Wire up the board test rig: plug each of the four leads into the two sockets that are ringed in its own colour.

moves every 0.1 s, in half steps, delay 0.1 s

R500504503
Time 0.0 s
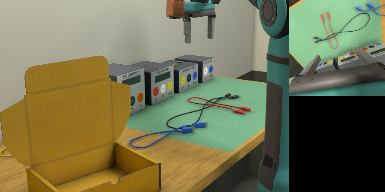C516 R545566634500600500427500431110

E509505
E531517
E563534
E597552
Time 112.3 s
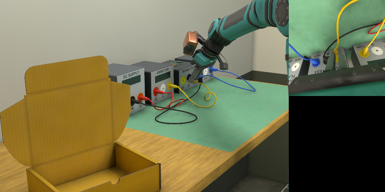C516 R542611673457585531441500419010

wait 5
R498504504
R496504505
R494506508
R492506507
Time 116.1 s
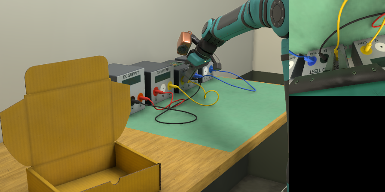C516 R537612677457584532440500420010

hold
R502504501500500500518
hold
hold
R500504504
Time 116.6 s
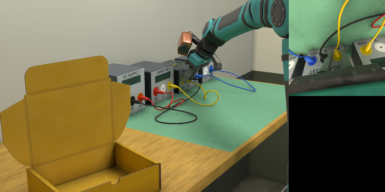C516 R538612676457584532440500420028

hold
R501502503498500499500
R503500499
R507490495
R513478491
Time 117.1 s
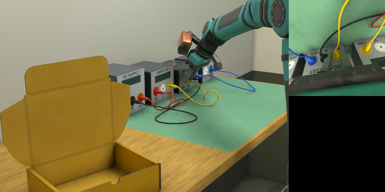C516 R538611676457585532440500420028

R527456482
R539438470
R557428450502500501500
R573426431
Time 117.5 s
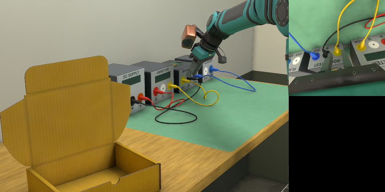C516 R542604672457585532441500420028

R584432414503500504500
R588440405
R583450407501500503500
R576458415
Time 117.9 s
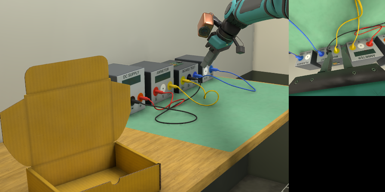C516 R556592658456583533440500420028

R561468432499500502500
R546476449
R529486470
R517494484
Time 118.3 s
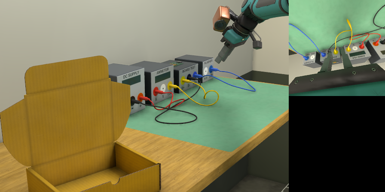C516 R565586647455583534440500420028

hold
hold
hold
R501502503
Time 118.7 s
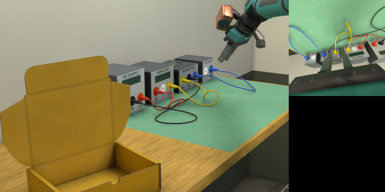C516 R567585645455583533440500420028

hold
hold
hold
hold
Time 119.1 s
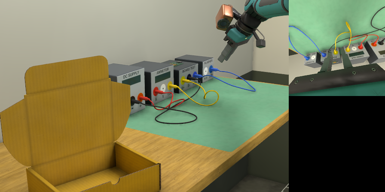C516 R567585645455583533440500420028

hold
hold
hold
hold
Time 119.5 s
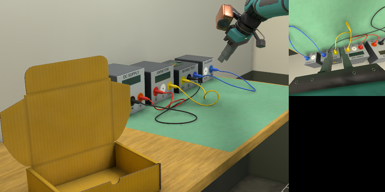C516 R567585645455583533440500420028

done
